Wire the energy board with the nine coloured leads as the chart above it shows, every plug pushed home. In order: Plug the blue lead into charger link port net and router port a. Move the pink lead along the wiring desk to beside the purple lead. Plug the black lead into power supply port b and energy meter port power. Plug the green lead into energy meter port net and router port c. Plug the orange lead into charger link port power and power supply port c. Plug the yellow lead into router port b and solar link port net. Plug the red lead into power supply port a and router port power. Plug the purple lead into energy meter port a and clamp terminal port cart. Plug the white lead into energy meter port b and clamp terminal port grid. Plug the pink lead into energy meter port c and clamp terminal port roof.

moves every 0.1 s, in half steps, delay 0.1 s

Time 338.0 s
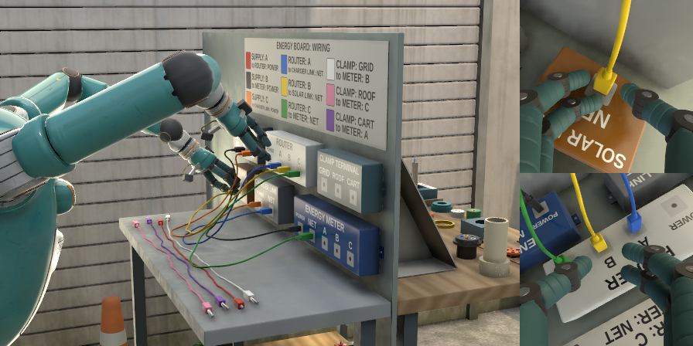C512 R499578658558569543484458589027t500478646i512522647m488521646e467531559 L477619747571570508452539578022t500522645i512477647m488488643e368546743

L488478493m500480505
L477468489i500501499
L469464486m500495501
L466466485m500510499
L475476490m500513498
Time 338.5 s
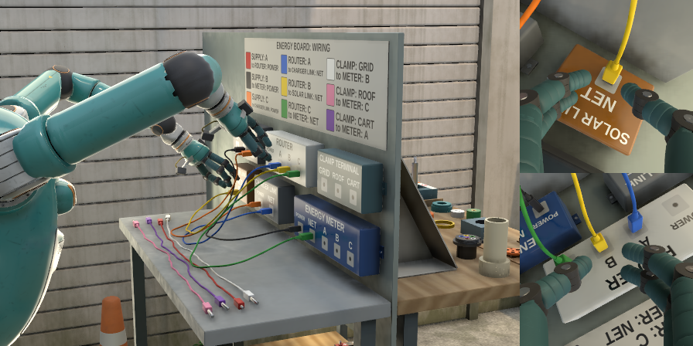C512 R499578658558569543484458589027t500478646i512522647m488521646e467531559 L472613744571570508452540578034t500522646i512478646m488464649e361544743

L489492496m500512498
hold
hold
L500502500502500499500m500502500
L500504500505498496500
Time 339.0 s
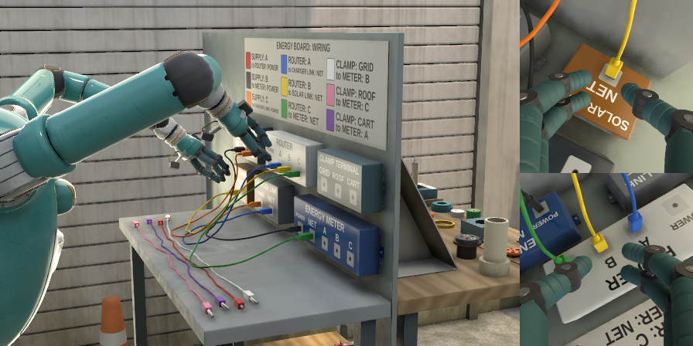C512 R499578658558569543484458589027t500478646i512522647m488521646e467531559 L469610743571570508452540578027t500522646i512479646m488478647e357544743

L501508502507496492500
L501512502511492486500
L502516499514490482500
L504518500517490479500
L504518500519488475500
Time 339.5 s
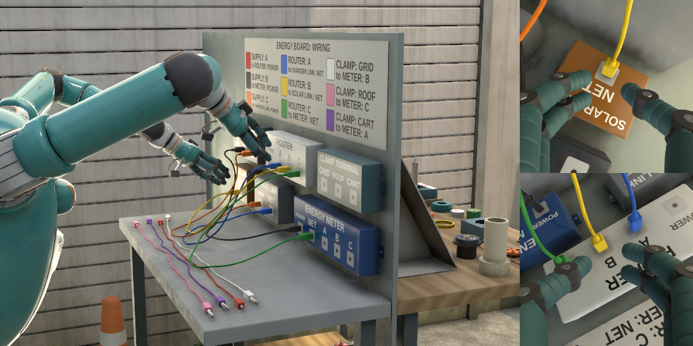C512 R499578658558569543484458589027t500478646i512522647m488521646e467531559 L469612743576562517451538579027t500522646i512479646m488479647e356546744

L506518499517490476500
L507516501513492481500
L508518503508494489500
L507516501505498496500
L505512502
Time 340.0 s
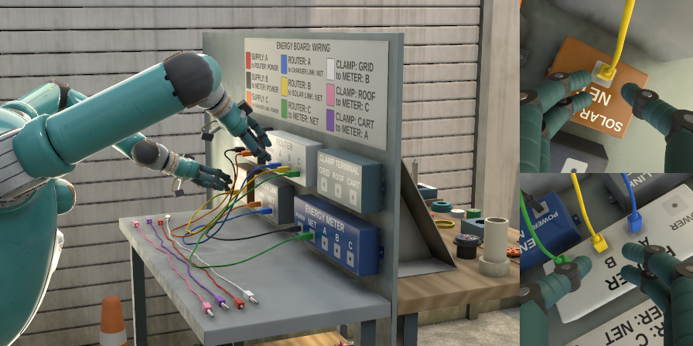C512 R499578658558569543484458589027t500478646i512522647m488521646e467531559 L471617744584545531451536580027t500522646i512479646m488479647e360554746

L504510503
hold
hold
Lt500497500i500502501m500504500
L500500500t500495500i500504501m500506500
Lt500495500i500505500m500506499
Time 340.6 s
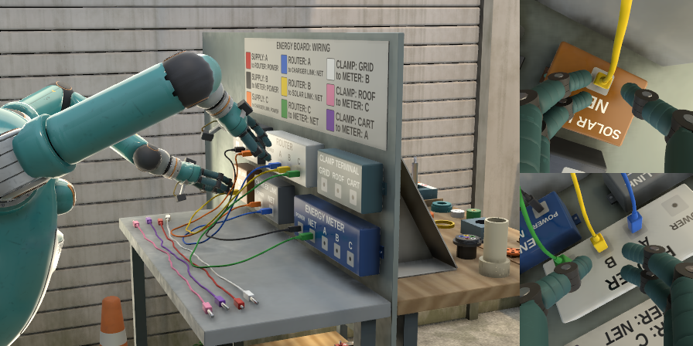C512 R499578658558569543484458589027t500478646i512522647m488521646e467531559 L472619744584544531452535580026t500522646i512479646m488480647e361555746

Lt500495500i500506500m500506500
Lt500495500i500506500m500506500
Lt500495500i500505500m500505500
Lt500495500i500506500m500506500
Lt500495500i500506500m500506500
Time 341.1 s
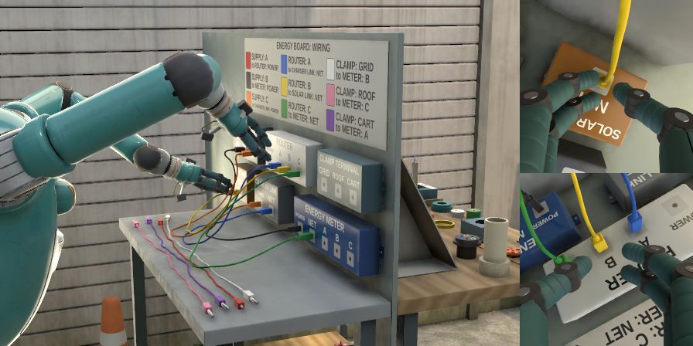C512 R499578658558569543484458589027t500478646i512522647m488521646e467531559 L472619744584544531452535580009t500514646i512486647m488488647e361555746

Lt500495500i500506500m500506500
Lt500495500i500501500
Lt500496498i500505498m500504498
Lt500495497i500506497m500503498
Lt500494497i500508497m500505498
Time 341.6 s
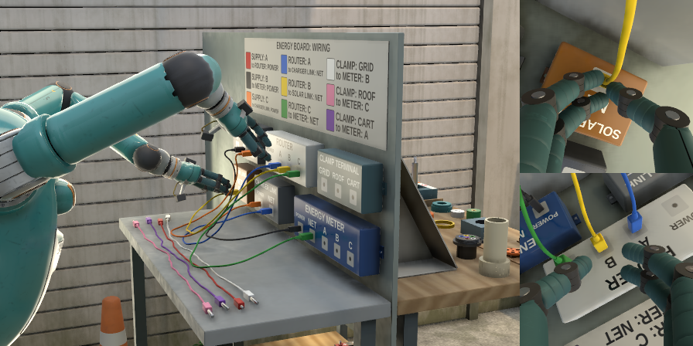C512 R499578658558569543484458589027t500478646i512522647m488521646e467531559 L472619744584544531452535580000t500508646i512490648m488496647e361555746

Lt500494498i500508497
Lt500494498i500509497m500504499
Lt500493497m500505498
Lt500492497i500510496
Lt500492496m500506497
Lt500491496i500511495
Lt500490495i500512495m500507497
hold
Lt500489494i500513494m500507496
Lt500488494i500514494m500508496
Lt500487494
Lt500487493i500515493m500509496
Lt500486493i500516493
L504500503t500485492i500517492m500510495
L506500504
L509500505t500484491i500518491m500511494
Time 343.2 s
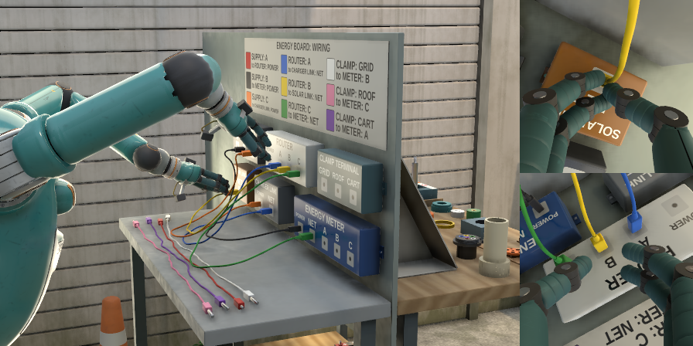C512 R499578658558569543484458589027t500478646i512522647m488521646e467531559 L472619744584544531452535580000t500505644i512491648m488500645e361555746

L514500507t500483491i500519491
Lt500482490m500512494
Li500520490m500512493
Lt500481489i500521490m500513493
Lt500480488i500521489
Lt500479488i500522489m500513492
L512498507
L511498510t500478487i500523488m500514492
